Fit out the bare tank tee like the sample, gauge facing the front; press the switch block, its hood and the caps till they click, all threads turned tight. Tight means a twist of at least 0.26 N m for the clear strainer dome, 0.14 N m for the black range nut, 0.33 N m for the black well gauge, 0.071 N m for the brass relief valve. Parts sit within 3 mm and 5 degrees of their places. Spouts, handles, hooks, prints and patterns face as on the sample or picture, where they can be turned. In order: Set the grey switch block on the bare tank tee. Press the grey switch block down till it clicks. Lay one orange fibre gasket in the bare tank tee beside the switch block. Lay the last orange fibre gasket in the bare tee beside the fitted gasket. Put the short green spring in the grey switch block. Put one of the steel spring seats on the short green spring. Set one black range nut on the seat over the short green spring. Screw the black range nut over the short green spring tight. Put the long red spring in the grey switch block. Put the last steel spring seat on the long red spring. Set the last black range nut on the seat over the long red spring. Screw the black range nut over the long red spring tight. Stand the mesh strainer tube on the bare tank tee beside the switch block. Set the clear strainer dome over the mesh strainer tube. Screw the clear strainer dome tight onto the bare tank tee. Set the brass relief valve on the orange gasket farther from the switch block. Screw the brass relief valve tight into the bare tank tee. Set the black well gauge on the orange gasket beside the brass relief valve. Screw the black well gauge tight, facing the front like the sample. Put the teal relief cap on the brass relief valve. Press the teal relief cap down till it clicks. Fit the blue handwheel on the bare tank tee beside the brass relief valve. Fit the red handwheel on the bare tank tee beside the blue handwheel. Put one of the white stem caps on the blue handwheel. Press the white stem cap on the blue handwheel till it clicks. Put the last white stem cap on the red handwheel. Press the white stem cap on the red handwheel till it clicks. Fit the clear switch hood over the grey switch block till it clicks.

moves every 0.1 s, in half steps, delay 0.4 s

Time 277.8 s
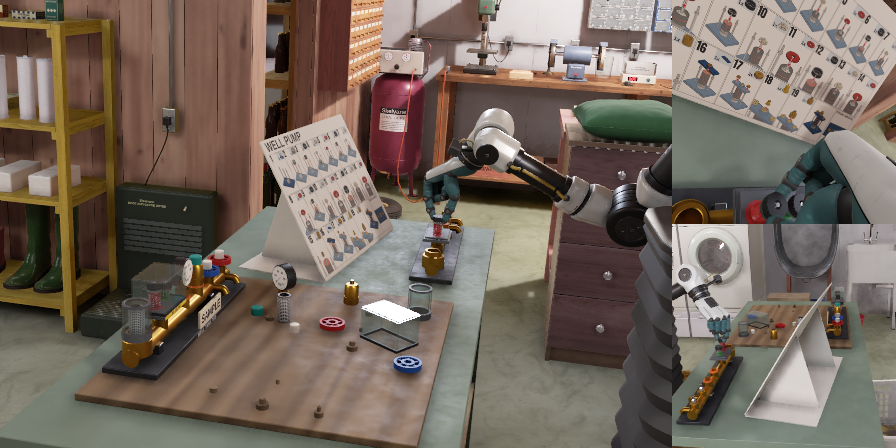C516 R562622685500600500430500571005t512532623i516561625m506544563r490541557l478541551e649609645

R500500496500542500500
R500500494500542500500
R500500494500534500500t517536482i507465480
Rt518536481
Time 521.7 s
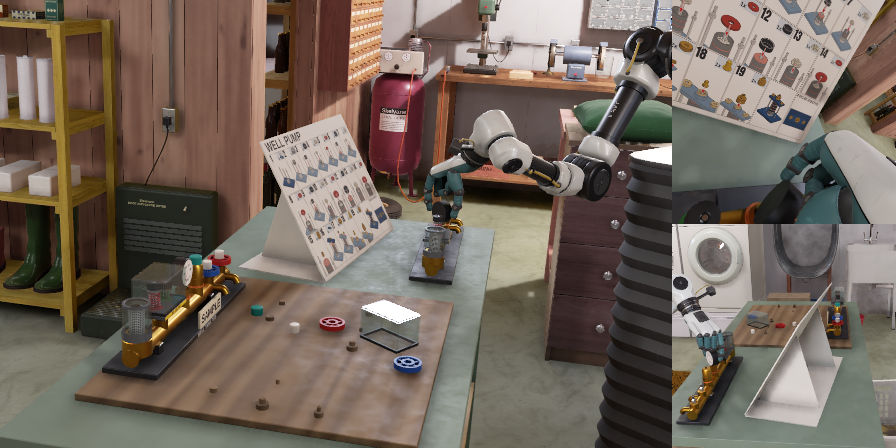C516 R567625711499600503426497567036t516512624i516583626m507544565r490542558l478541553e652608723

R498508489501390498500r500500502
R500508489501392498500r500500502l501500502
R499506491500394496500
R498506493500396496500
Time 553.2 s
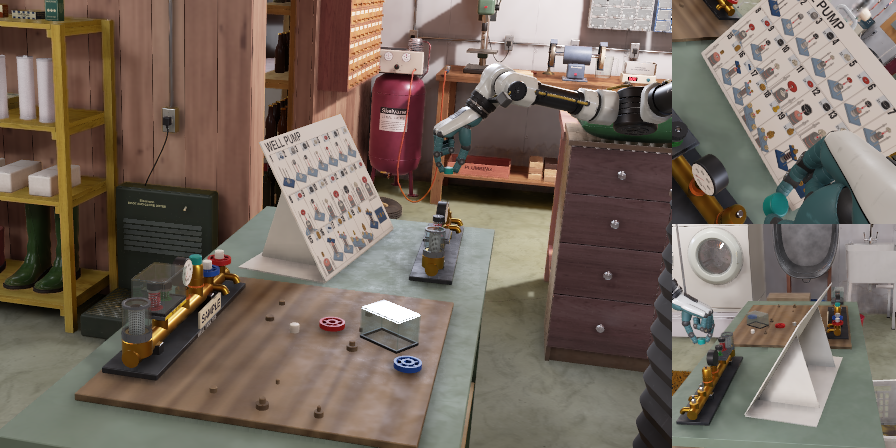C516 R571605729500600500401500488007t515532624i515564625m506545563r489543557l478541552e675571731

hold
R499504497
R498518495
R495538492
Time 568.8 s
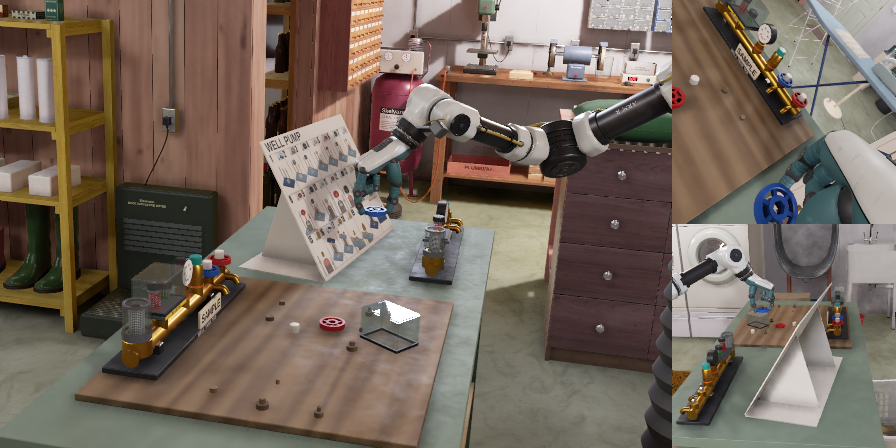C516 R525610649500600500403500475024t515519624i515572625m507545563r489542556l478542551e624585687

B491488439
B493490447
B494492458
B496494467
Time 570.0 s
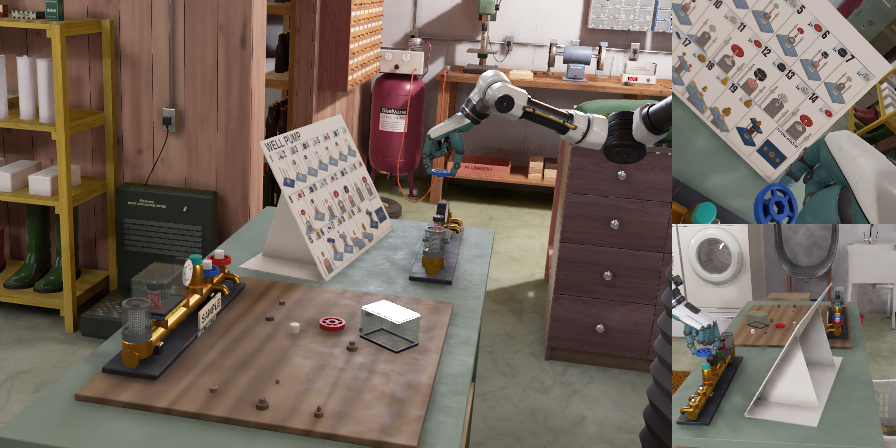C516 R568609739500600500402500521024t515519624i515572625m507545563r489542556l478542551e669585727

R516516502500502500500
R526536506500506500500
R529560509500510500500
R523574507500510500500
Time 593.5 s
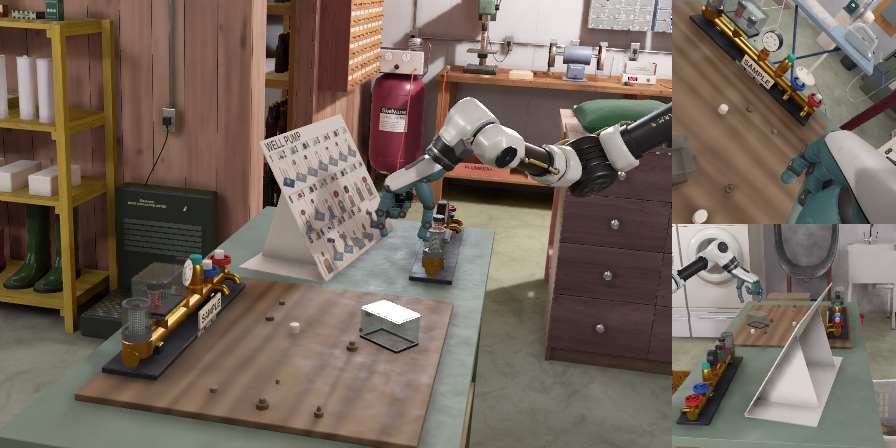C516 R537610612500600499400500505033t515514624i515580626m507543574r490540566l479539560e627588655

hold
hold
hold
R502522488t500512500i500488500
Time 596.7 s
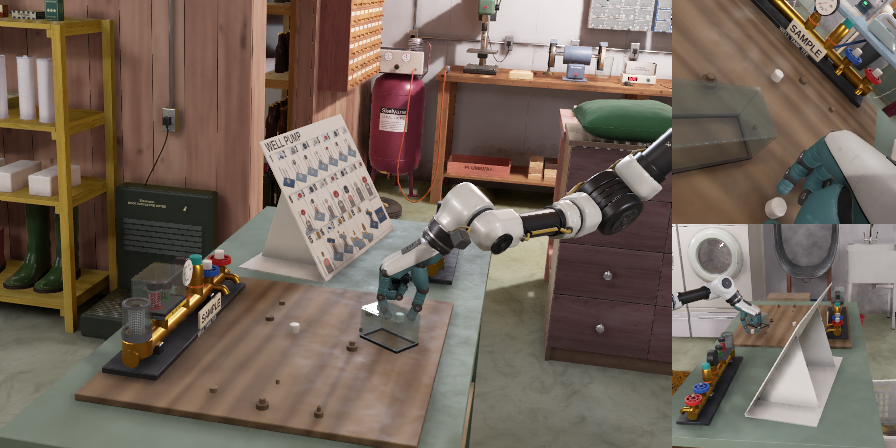C516 R537646605500600500400500504013t515527624i515567625m506543574r490540566l478539559e635601638

Rt500504500i500495500
Rt500504500i500495500
Rt500500499i500498500
Rt501506498i501493498m500500499r500500499l501500499
R501498498t501513496i502487495m500500497r500500497l501500497
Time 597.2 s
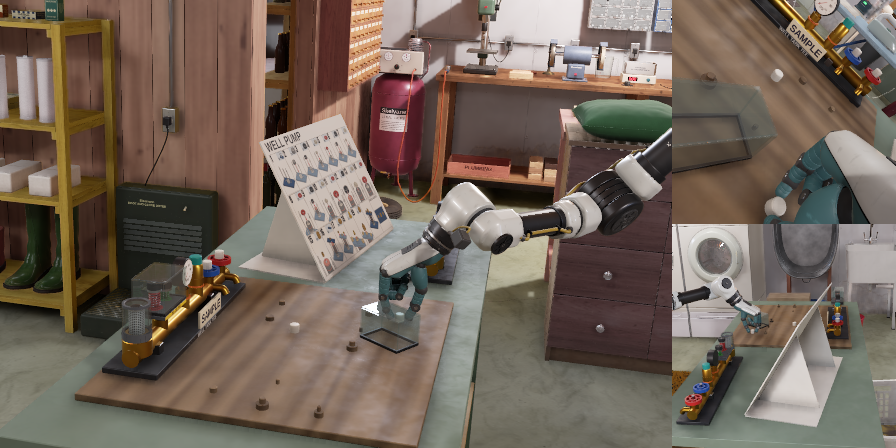C516 R537646605500600500400500504006t515531624i516563625m506543574r490540566l478539559e635601638

R501486498t502517495i503484494
R503470499m500500497r500500497l501500497
R502452501t502517494i503485494m500500497r500500497l501500498
R502436501m500500497l501501498
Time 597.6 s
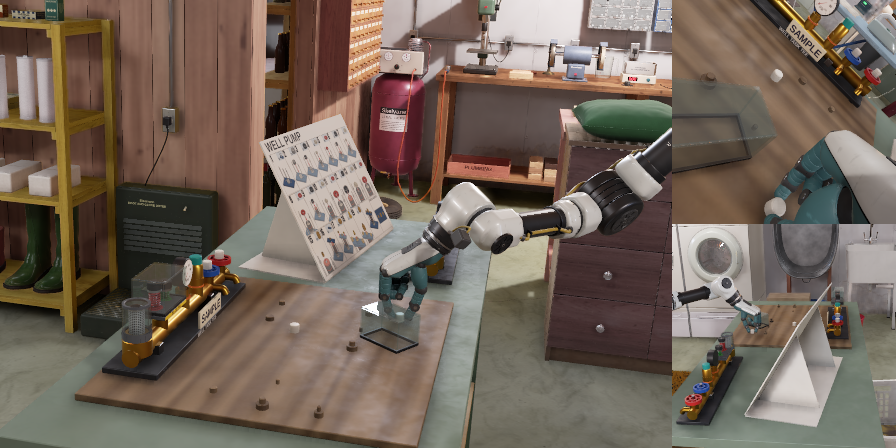C516 R537645605500600500400500504005t515532624i515560626m506543574r490540566l478539559e635601638

R503418499m500500497r500500497l500500498
R503402499
R503398499t502516495i502484494m500500497r500501497l500500498
R503404503
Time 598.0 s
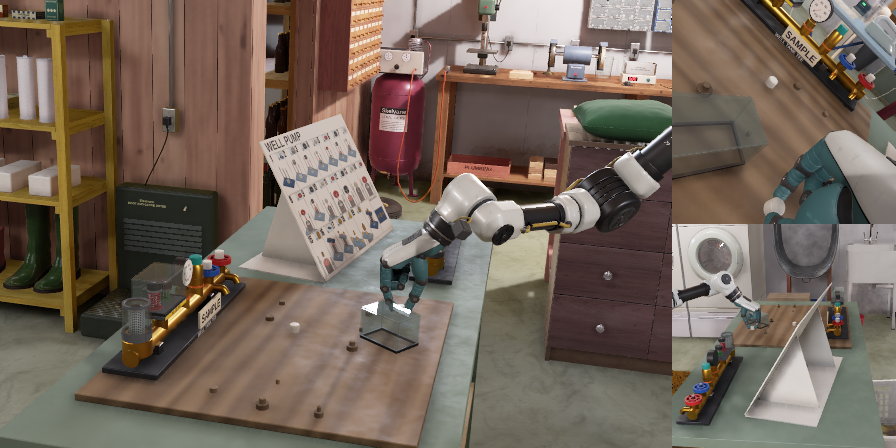C516 R537641605500600500400500504003t515533624i516559625m506543571r490540562l479539556e634600640

R505422510500498500500m500500497l500501498
R506446517500496500500
R506474513t503516495m500501498r499501499l500501499
R504492506
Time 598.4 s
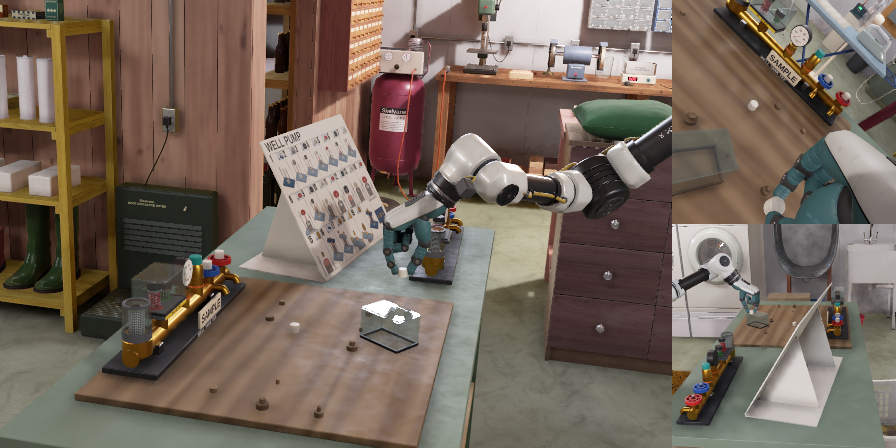C516 R537622605499600500400499504002t515534624i517560625m506544567r490540559l479539554e630594644

hold
Rr500501499l500501499
hold
B500499497
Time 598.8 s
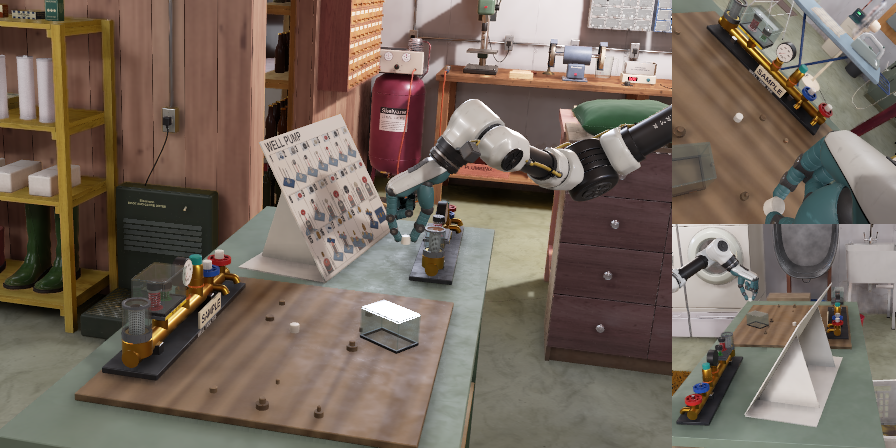C516 R537609608499600500400499503002t515534624i517560625m506544564r490541557l479541552e626588651

B501497489
B502494477
B504491464
B504489453
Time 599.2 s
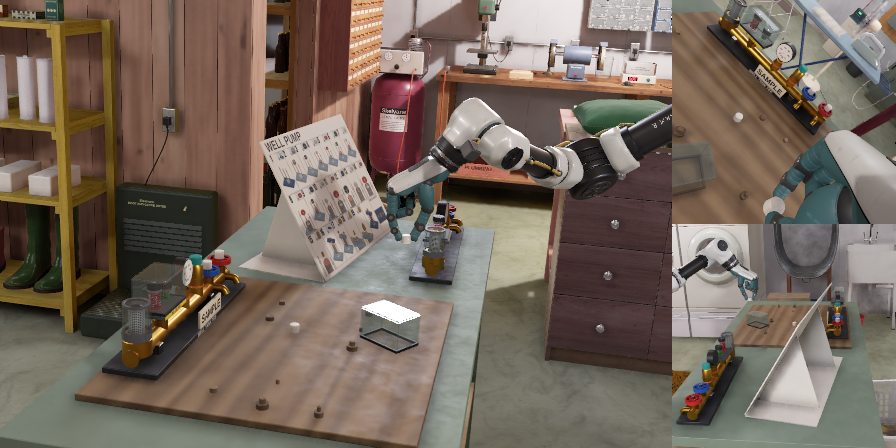C516 R537609608500600500400500502003t515534624i517560625m506545563r490542556l478541551e626588651

Rt504516495r500501500 B505486444
B505484437
B506483431
B506482426
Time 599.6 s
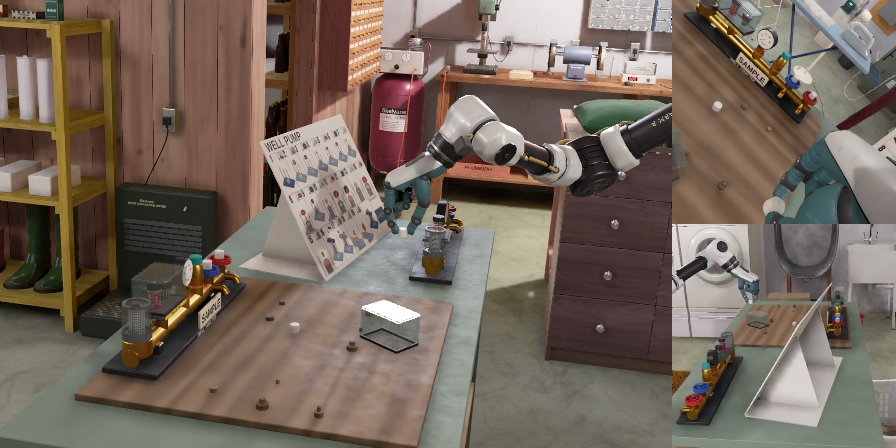C516 R536609621500600500400500509003t515534624i517560625m506545563r490542556l478542551e628588658

B506481425
B506481424
B506482427
B506483431
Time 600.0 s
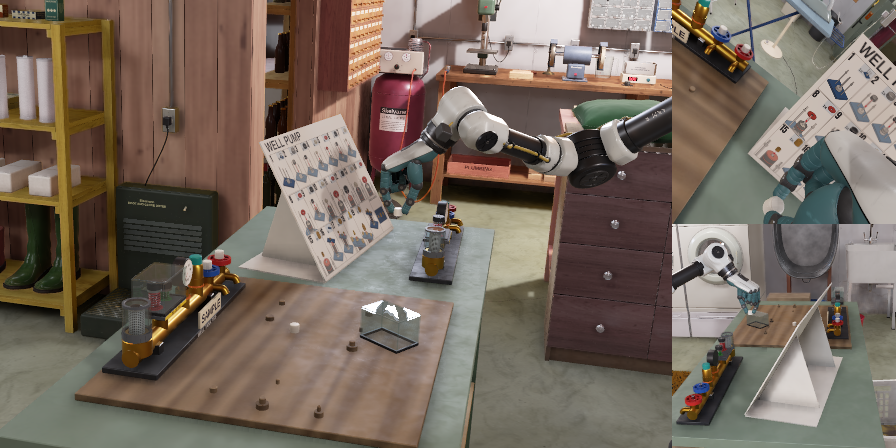C516 R538610659500600500404500528003t516534624i517560625m506545563r490543556l478542551e635588678

B505484437
B504487446
B504489457
B503492467
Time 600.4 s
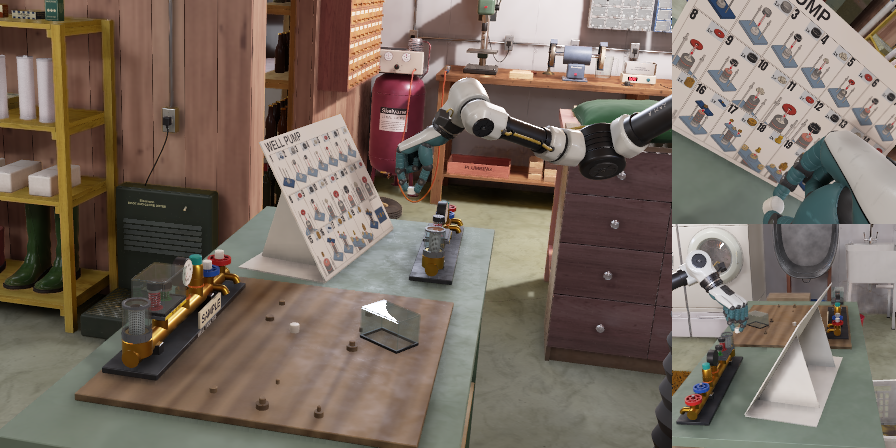C516 R550610703500600500413500549003t517534624i517560625m506545563r490543556l478542551e649588699

B502495479
B501498490
hold
hold
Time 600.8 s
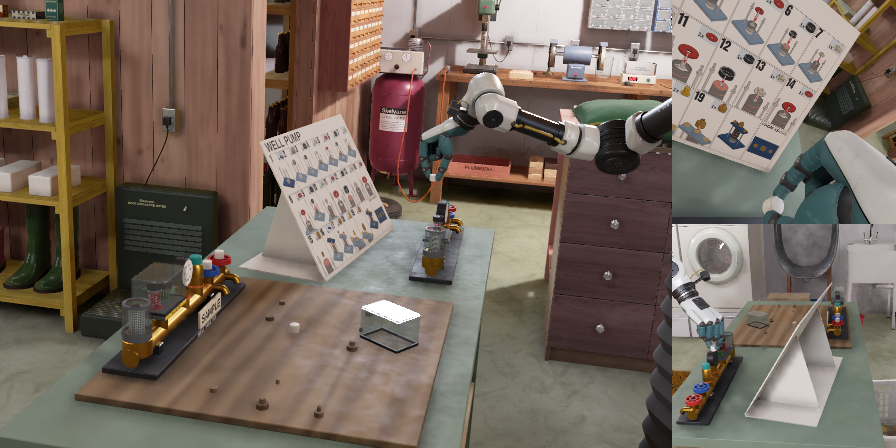C516 R565610733500600500422500563003t517534624i517560625m506545563r490543556l478542551e662588713

hold
hold
hold
hold
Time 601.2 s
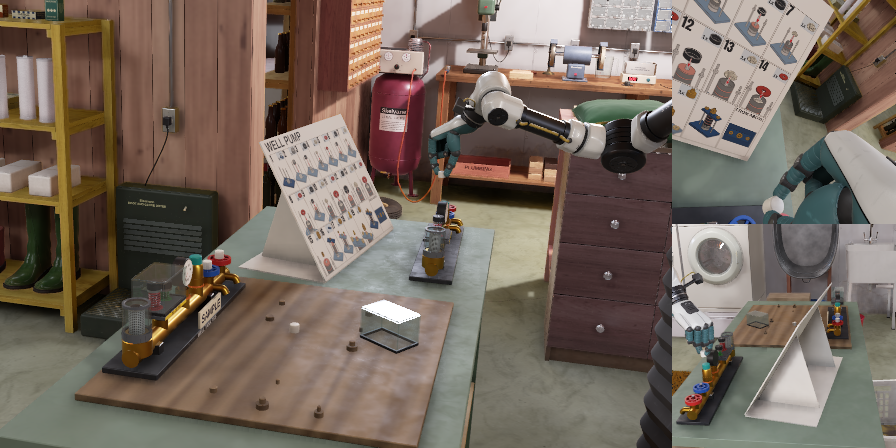C516 R569609739500600500425500566003t517534624i517560625m506545563r490543556l478542551e665588716

hold
hold
R512518502
R522540509500502500500
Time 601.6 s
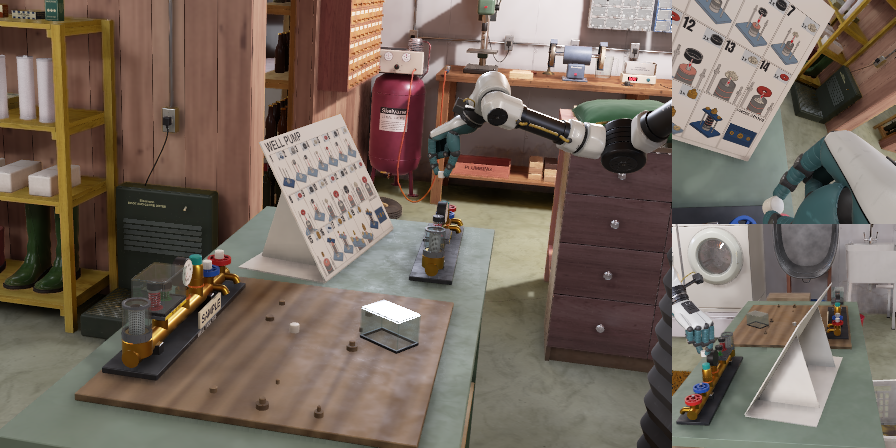C516 R569610739500600500425500566003t517534624i517560625m506545563r490543556l478542551e665588715

R524562509500504500500
R519572507500504500500
R510568502
R503554499500502500500
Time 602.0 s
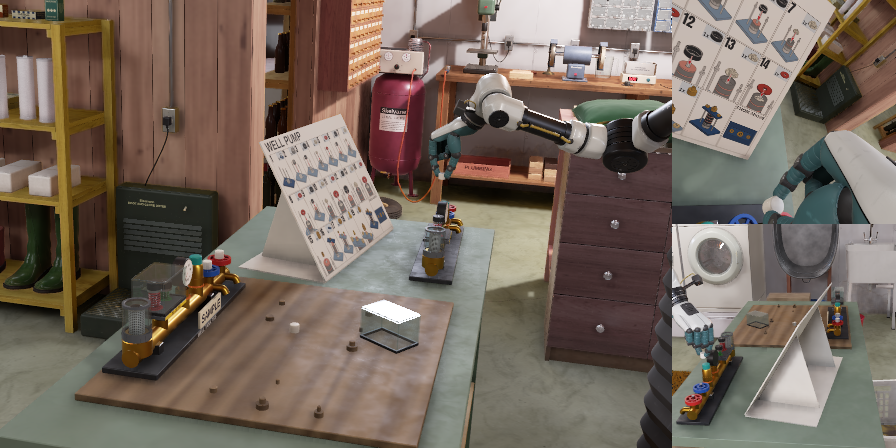C516 R570612740500600500425500566003t517534624i517560625m506545563r490543556l478542551e666588716

R501532496
R501512498
hold
hold
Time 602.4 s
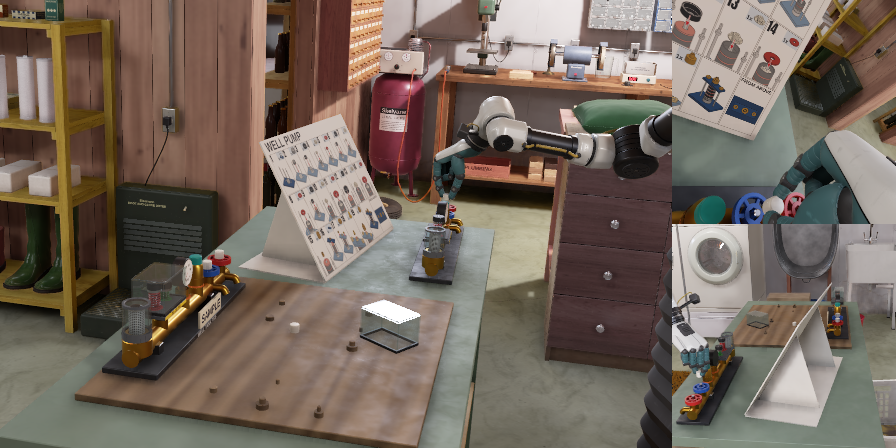C516 R573625742500600500426500568003t517534624i517560625m506545563r490543556l478542551e671591716

R501502498
R500506500
R498510499
R499510497
R501510498
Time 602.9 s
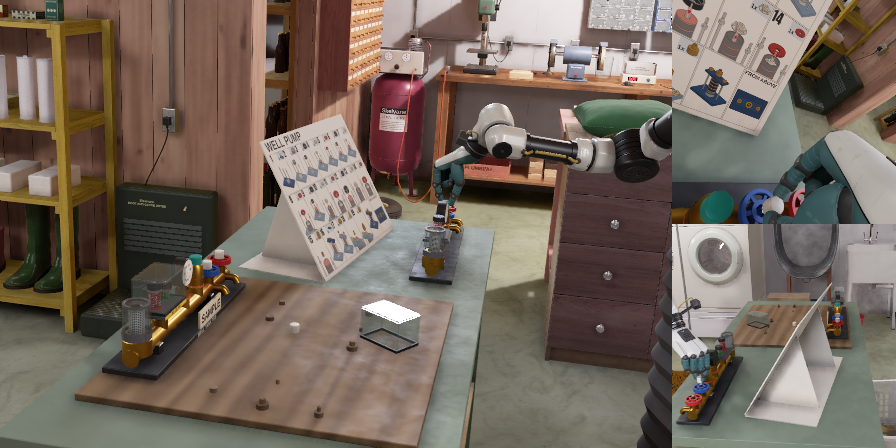C516 R573627742500600500427500568003t517534624i517560625m506545563r490543556l478542551e672593714

R503512499
R503512499
R501512498
R501510498
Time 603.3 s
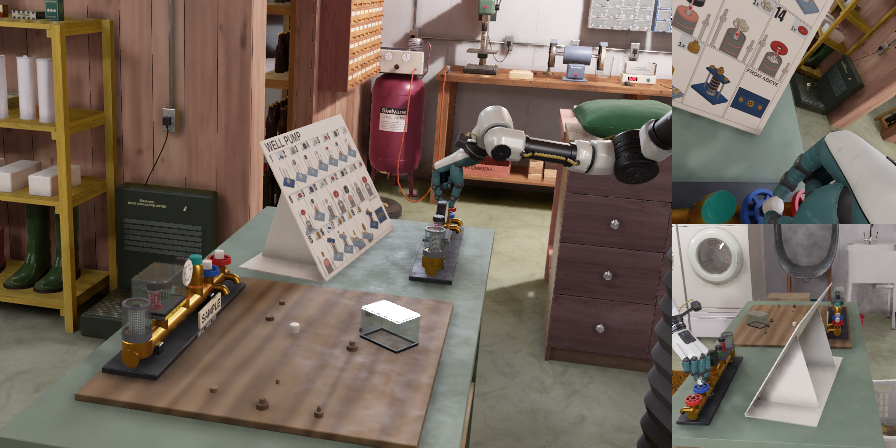C516 R573629742500600500427500568003t517534624i517560625m506545563r490543556l478542551e671594713

hold
R501504498
hold
hold
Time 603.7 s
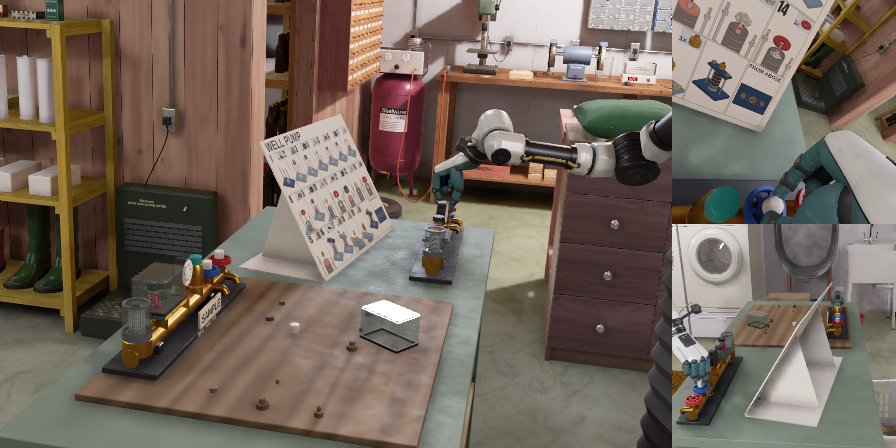C516 R573631742500600500427500568003t517534624i517560625m506545563r490543556l478542551e671594713

Rt500508497i500492497
Rt500501500i500499500
Rt500498500i500502500
R501500498t500496500i500504500
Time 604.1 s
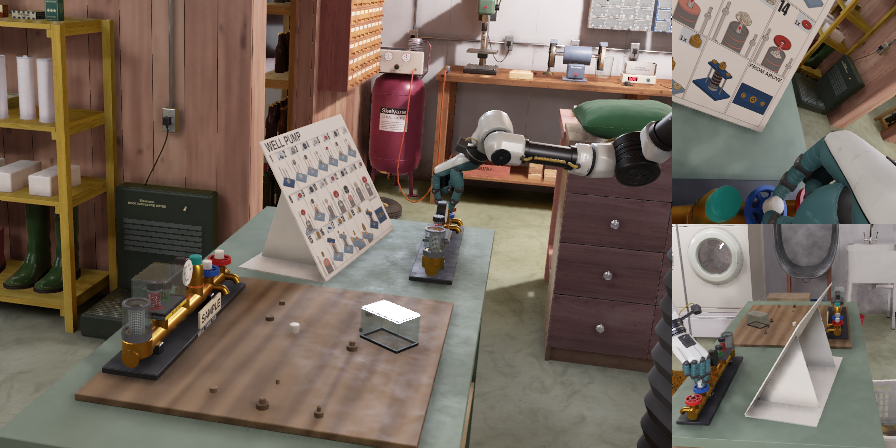C516 R573631742500600500427500568003t517534624i517559625m506545563r490543556l478542551e671594712

R501492498i500504500
R501480498
R498474499t499499500m500499504r500498503l500499503
R495474502i499501500m500500506r500497504
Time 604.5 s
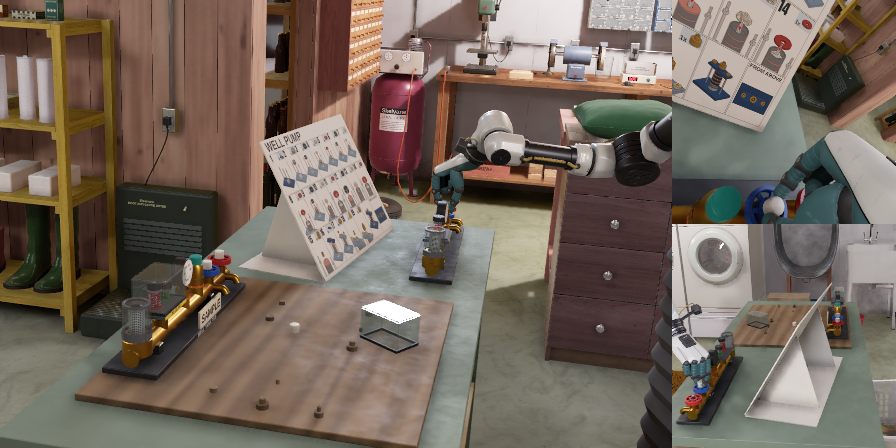C516 R573631742500600500427500568005t517532625i517561626m506545563r490543556l478542551e671595712

R488482508t499499500m500500506r500498506l501498506
R484494513t499499500m500498504l501499503
R484508513i499500500m500499504
R487514510t499500500m500499503r500500502l500500502
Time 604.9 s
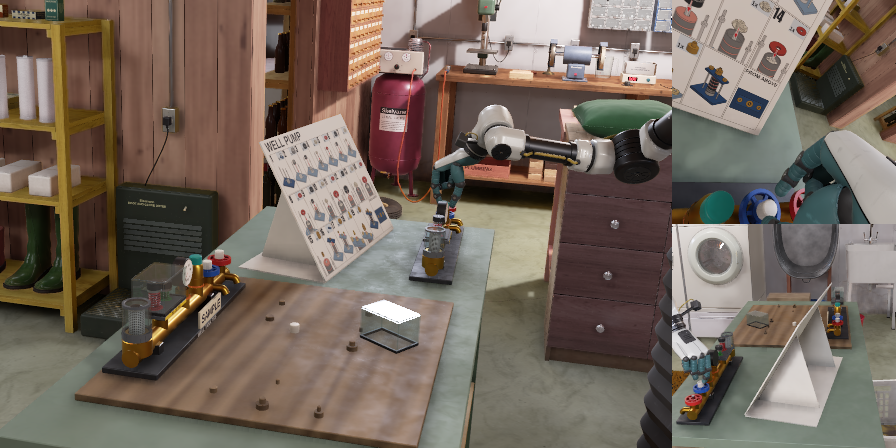C516 R573628742500600500427500568010t517529624i517564626m506544564r490542557l478541551e671593714

R494514504r500500502
R498514499m500501502r500500502
R501512498r500500502l500500502
R503516499
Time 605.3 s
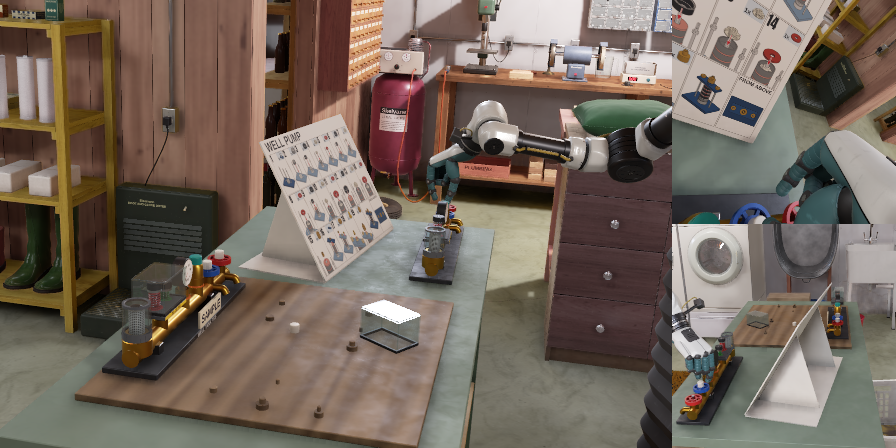C516 R570627745500600500427500568011t516528624i516565626m506542571r490540563l479540556e668593713

R503520499
R503524499m500500501
R503530499
R503534499
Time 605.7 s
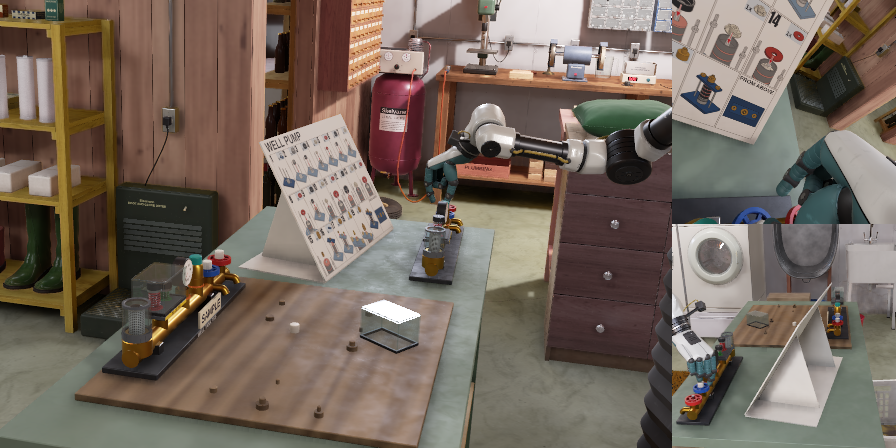C516 R569628745500600500426500568011t515528624i515566626m506543573r490540565l478540559e666593711

R503538499
R503540499
Rt500499501
hold
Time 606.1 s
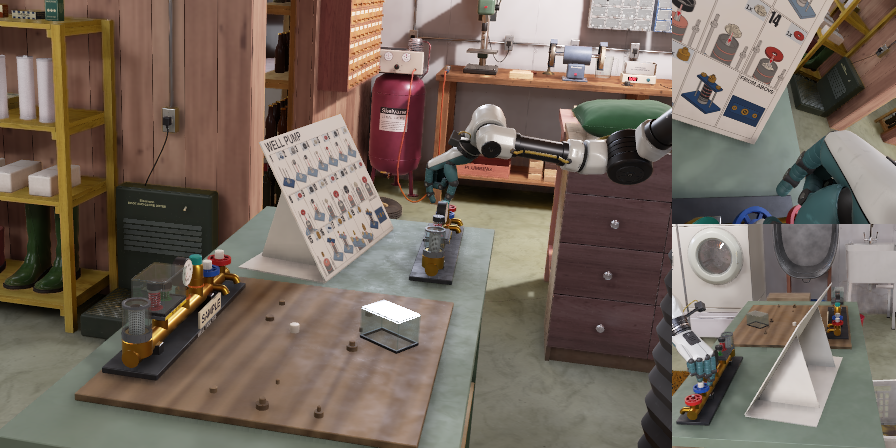C516 R570629745499600500426500568010t515529624i515566626m506543574r490540566l478540559e666593711

hold
R503520499t500496502i500502500
R503498499
R503464499t499495502
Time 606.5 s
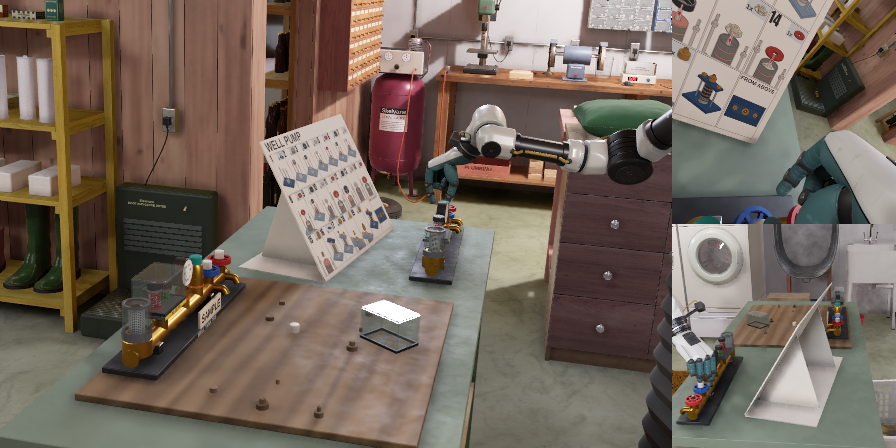C516 R569629745499600500426500568010t515529624i515565626m506543574r490540566l478540559e666593711

R504430495t499495501
R502410488t500500499
R501412481
R499436474500502500500t500502499
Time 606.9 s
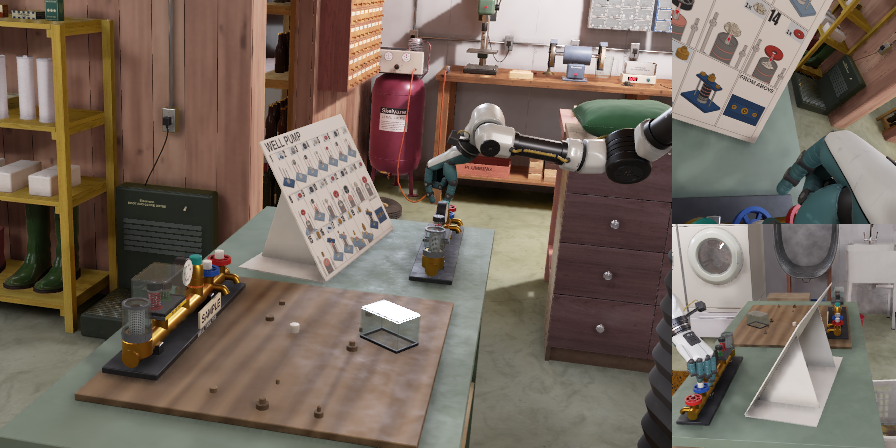C516 R570628745501600499427501568013t515527625i515567626m506543574r490540566l478540559e666593711

R496462471
R495486479
hold
hold
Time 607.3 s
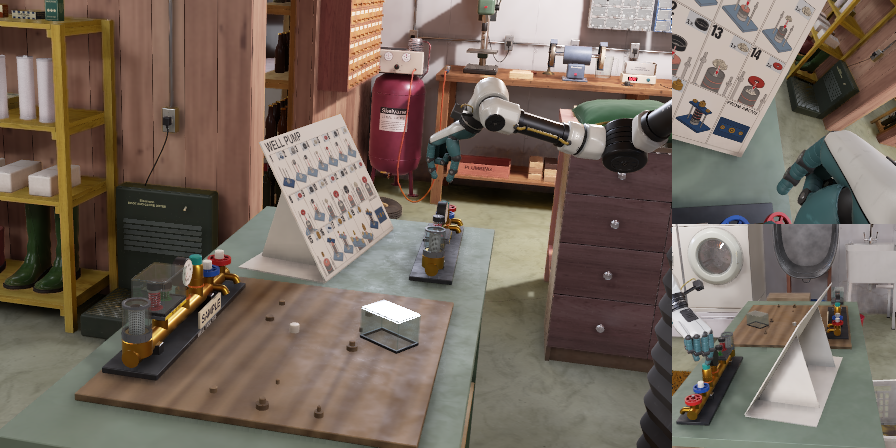C516 R570613744500600500427500568015t515525625i515567626m506543574r490540566l478540559e666588716

hold
hold
hold
hold
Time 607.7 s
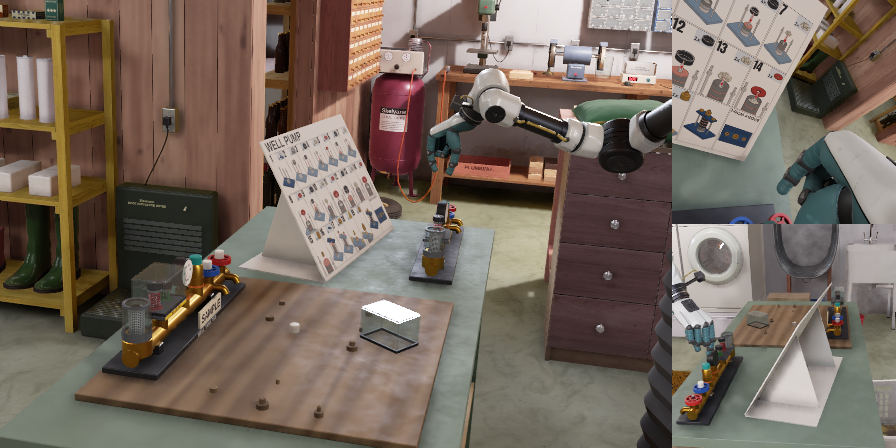C516 R569608740500600500427500569014t515526625i515567626m506543574r490540566l478540559e664588715

R501500496
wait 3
B501501503
B504502511
B509504523
B514506535
